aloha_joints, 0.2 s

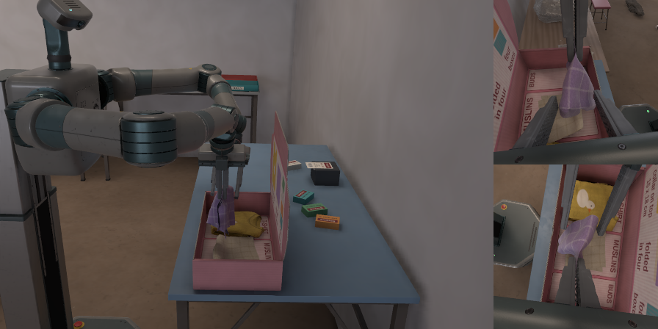R joints 98 40 -100 116 -81 67 -18, 537 -102 222, -1 29 -96, 100 3 0, 3. L joints 93 36 -109 110 -66 33 -29, 541 -21 189, -7 -71 -70, -99 -3 13, 65. Torso joints 750. Base. Camera 608 -1289 752, 0 94 -34, 100 1 3
[1.616, 0.622, -1.894, 1.917, -1.146, 0.574, -0.512, 0.51, 1.713, 0.699, -1.740, 2.020, -1.419, 1.174, -0.315, 0.02, 0.750, 0.000, 0.000, 0.000]

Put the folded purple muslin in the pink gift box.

[1.614, 0.598, -1.873, 1.867, -1.066, 0.665, -0.522, 0.48, 1.713, 0.699, -1.740, 2.020, -1.419, 1.174, -0.315, 0.04, 0.750, 0.000, 0.000, 0.000]
